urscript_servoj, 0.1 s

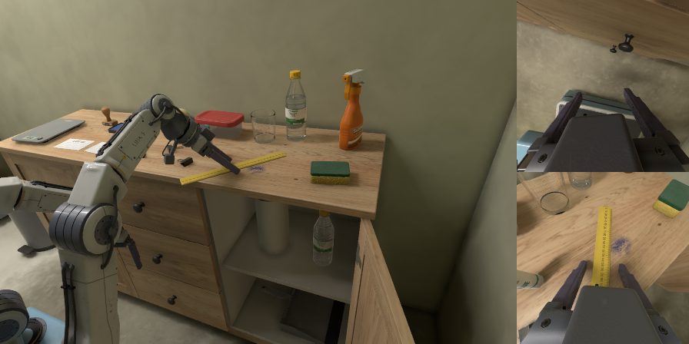R joints -5 12 61 -30 79 48, 762 -262 816, 46 -45 -77, -70 -71 0, 61. L joints -20 5 125 0 50 40, 570 76 491, 0 0 -100, 34 -94 0, 80. Torso joints 170. Camera 135 -643 1216, 78 37 -51, 39 -92 -8
servoj([-0.0872, 0.2071, 1.0725, -0.5178, 1.3870, 0.8335]) # right
rq_move(61) # right
servoj([-0.3559, 0.0880, 2.1817, 0.0041, 0.8734, 0.7029]) # left
rq_move(0) # left
set_torso([0.170])

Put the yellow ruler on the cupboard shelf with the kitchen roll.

servoj([-0.0864, 0.2040, 1.0860, -0.5178, 1.3783, 0.8382]) # right
